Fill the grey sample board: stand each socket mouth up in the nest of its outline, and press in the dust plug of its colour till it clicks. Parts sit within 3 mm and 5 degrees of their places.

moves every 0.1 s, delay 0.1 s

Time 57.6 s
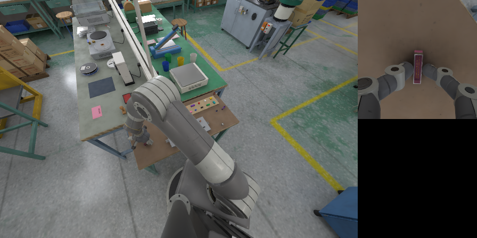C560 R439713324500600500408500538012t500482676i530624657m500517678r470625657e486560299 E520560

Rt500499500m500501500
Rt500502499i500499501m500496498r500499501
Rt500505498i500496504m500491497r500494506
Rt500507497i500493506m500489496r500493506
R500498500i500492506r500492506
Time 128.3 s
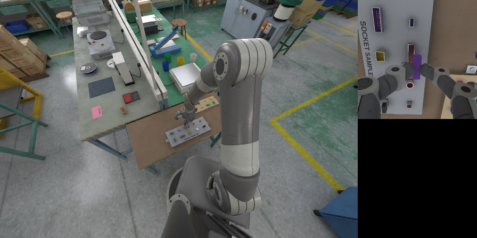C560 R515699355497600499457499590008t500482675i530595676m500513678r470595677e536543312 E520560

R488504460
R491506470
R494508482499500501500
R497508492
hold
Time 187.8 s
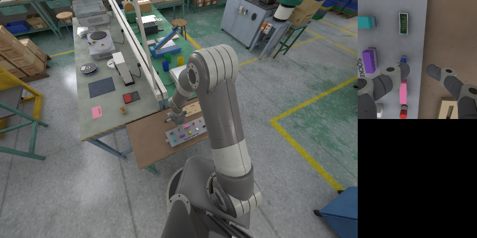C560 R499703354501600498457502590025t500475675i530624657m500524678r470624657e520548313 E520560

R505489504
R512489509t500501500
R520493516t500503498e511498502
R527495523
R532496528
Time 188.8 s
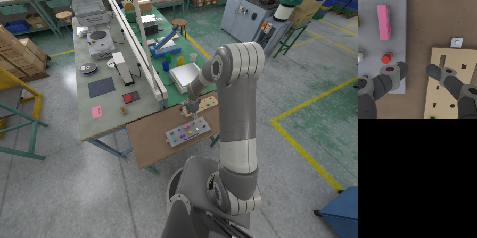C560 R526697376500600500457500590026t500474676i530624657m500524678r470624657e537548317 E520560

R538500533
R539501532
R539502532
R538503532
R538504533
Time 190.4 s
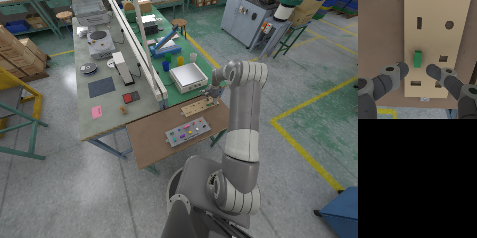C560 R567702411500600500457500590026t500474676i530624657m500524678r470624657e560571334 E520560

R500519501m500496500
R500521501500501500500t500505500m500496500
R500516500t500505500m500496500
R500508499t500505500m500496500
Rt500505500m500495500
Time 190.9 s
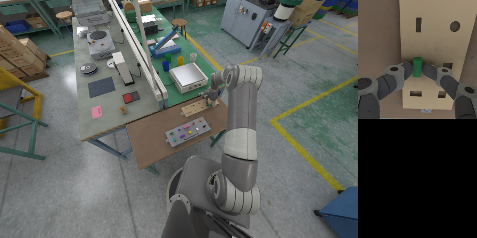C560 R567710411500600500458500591013t500482676i530624657m500517678r470624657e561577336 E520560

Rt500504500m500495500
Rt500501499m500497499
Rt500504498i500496503m500493497r500497503
Rt500507497i500493506m500489495r500493506
Ri500492506r500493506
Rt500508497i500492506r500492506
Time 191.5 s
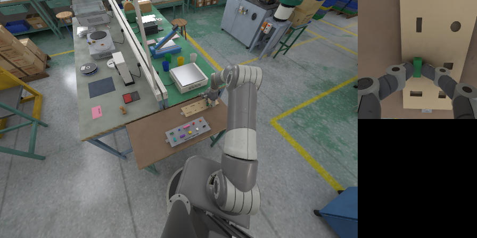C560 R567710411500600500458500591008t500483675i530619661m500514678r470620661e561577336 E520560

R499500501i500492506r500492506
R499493500i500492505r500492506
R497485498i500492505r500492505
R489482490i500492505r500493505
R478484480i500492505r500495503
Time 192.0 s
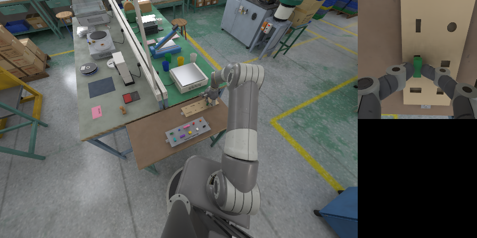C560 R566706410500600500458500591008t500484675i530607670m500515677r470608670e560574335 E520560

R470487473500500501500i500492504r500496502
R465489469i500492504r500499500
R464492467499500501500i500494503r500498501
R462494467r500496502
R462496467499499501500
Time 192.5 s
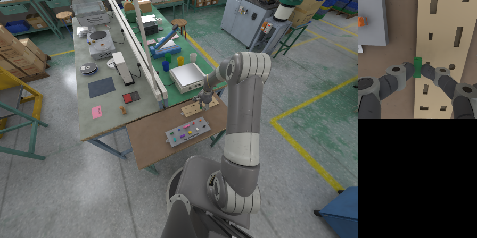C560 R548700394499600500458499591008t500484675i530596676m500515677r470603673e553560328 E520560

R463496467
R463497467498500501500r500497501
R463498467
R462499467499500501500r500497501
R463499467499500502500r500497501
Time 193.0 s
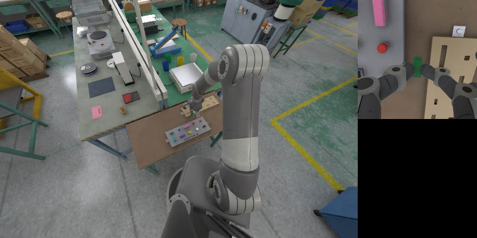C560 R527699376497600499458500591008t500484675i530595676m500515677r470598675e543551320 E520560

R463499466
R463500467499499501500
R462501467499499501500
R463501467499500501500
R464502467499500501500
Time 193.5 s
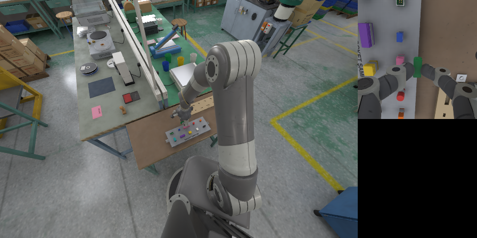C560 R506699358495600498457500590008t500484675i530595676m500515677r470595676e532545313 E520560

R464502468499500502500
R468504472
R474505477
R483507484
R491508492
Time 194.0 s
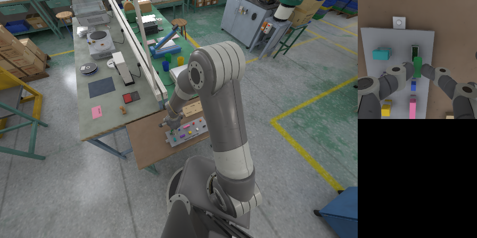C560 R489701342494600497457500590008t500484675i530595676m500515677r470595676e521544308 E520560

R497505497
hold
hold
hold
R500502500501500501500
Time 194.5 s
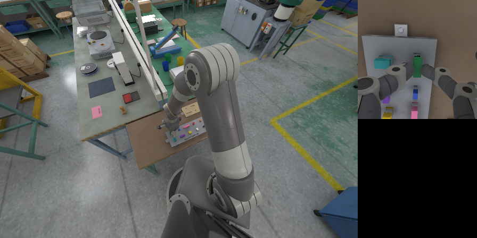C560 R488702341493600497457500590008t500484675i530595676m500515677r470595676e519545309 E520560

R500504500
R501505500501500501500
R502504500501500500500
R501504499502500496500
R498504499503500493500
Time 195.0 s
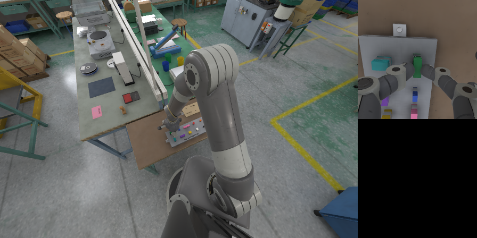C560 R488704341493600499457498590007t500484675i530595676m500514677r470595676e519546309 E520560

R498504499503500495500
hold
hold
hold
R500500500
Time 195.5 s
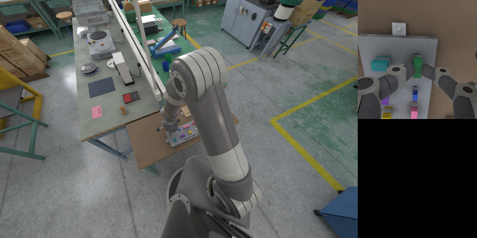C560 R487705341498600502457497590007t500484675i530595676m500515677r470595676e511546305 E520560

R500497500499500500500
R501496500498500503500
R502494501497499506500
R503496501498500505500
hold
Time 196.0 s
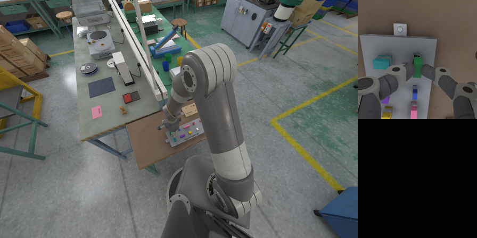C560 R488703341494600499457498590008t500484675i530595676m500515677r470595676e517545307 E520560

R499500499499500501500
hold
hold
hold
hold
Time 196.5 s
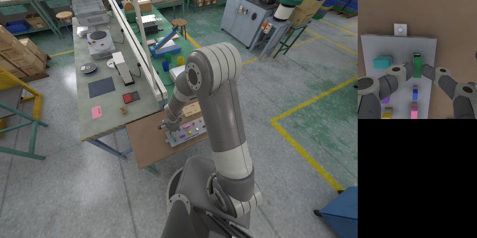C560 R488703341492600498457498590008t500484675i530595676m500515677r470595676e520545308 E520560

R499502500
R499504499499500499500
R500505500
R501504500500500499500
R500504500502500496500
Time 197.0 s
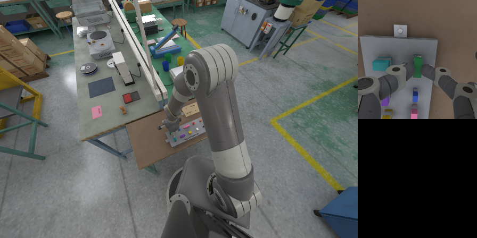C560 R488704341493600498457499590008t500484675i530595676m500515677r470595676e519546309 E520560

R498504498503500494500
R498504499503500495500
hold
R500499500
hold
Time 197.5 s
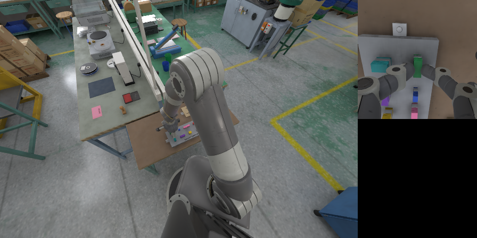C560 R487705341500600501457499590008t500484675i530595676m500515677r470595676e511546306 E520560

hold
R500500500
hold
Rt500503499m500495498
Rt500499500m500499500
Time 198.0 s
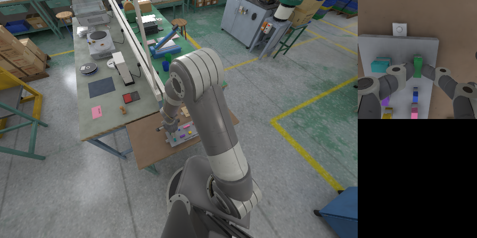C560 R487705341500600501457499590008t500484675i530595676m500515677r470595676e511546306 E520560

Rt500498500m500501500
Rt500497500m500503500
Rt500497500m500504500
Rt500497500
Rt500497500i500511494r500511494
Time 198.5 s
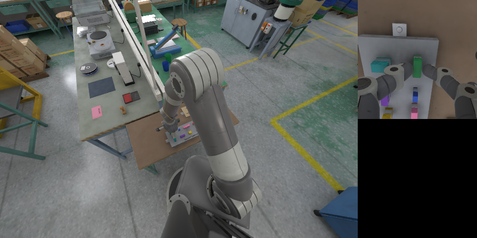C560 R487705341500600501457499590015t500480675i530595676m500519678r470595676e511546306 E520560

Rt500497500i500519490m500502500r500517491
R500495500i500522486r500517490
R500485500499500500500i500515489r500515490
R498484505i500505496r500513490e502493493
R493493516i500506495r500510492e496502501
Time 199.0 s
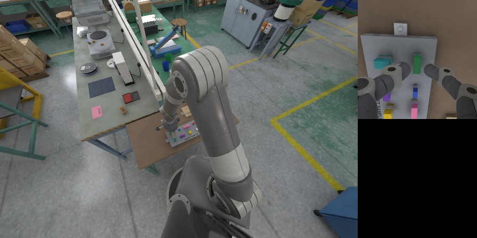C560 R487701341500600501457499590020t500477675i530615665m500521678r470616664e512545304 E520560

R491502517r500506495e495508507
R496505509e497507506
R500505501i500505496e498504504
R501506498e498504504
R500509499t500499501i500505496
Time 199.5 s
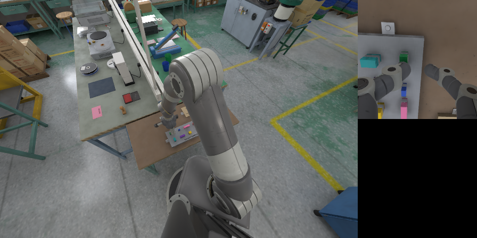C560 R484702346500600500457500590020t500477675i530618663m500521678r470624657e510547306 E520560

R500512500i500504496
R500512500t500497502i500503497
R500512500
Rt500495503
hold
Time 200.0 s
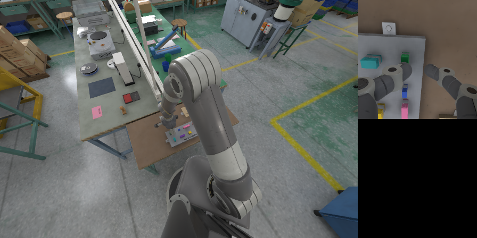C560 R484703346500600499457501590018t500480674i530624657m500521678r470624657e510548307 E520560

Rt500494504
R500506501t500493504
R500496500t500493505
R500486500t500493504
R500477499t500497502
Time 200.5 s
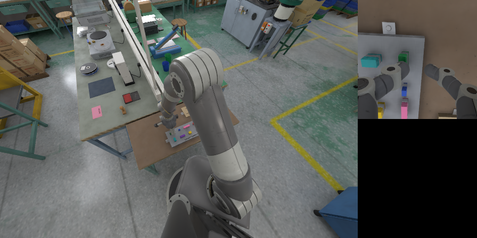C560 R485701346500600499457501590024t500474677i530624657m500521678r470624657e511547305 E520560

R501478499t500502499
Rt500504498
R500498501
hold
R500500500t500501499
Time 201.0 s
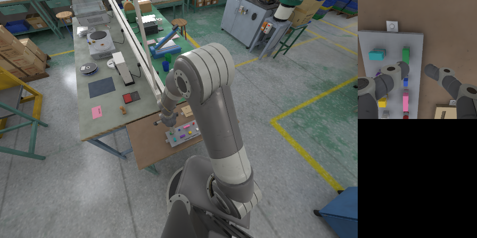C560 R485695346500600500457499590022t500475677i530624657m500521678r470624657e513542301 E520560

R500496500t500493499m500508500
R500489500t500484499m500517500
R501483498t500477500m500524500
R504478495t500473500m500526500
R507476491t500479500m500519500
